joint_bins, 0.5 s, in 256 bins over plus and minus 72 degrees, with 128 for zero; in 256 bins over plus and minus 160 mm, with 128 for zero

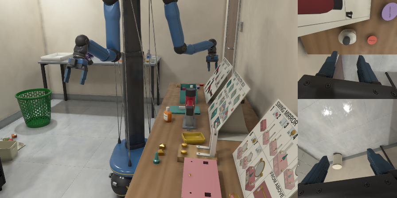R joints 52 -6 123 0 -92 -3, 326 -527 1011, 27 -34 -90, 76 65 -2, 94. L joints 94 10 89 -1 -91 36, 47 662 904, -2 14 -99, -77 -63 -7, 50. Torso joints 801. Base. Camera 1675 -742 1336, -85 42 -31, 44 90 -1

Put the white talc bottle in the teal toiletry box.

128 128 128 128 128 128 255 124 134 122 129 114 135 135 128 128 128 128
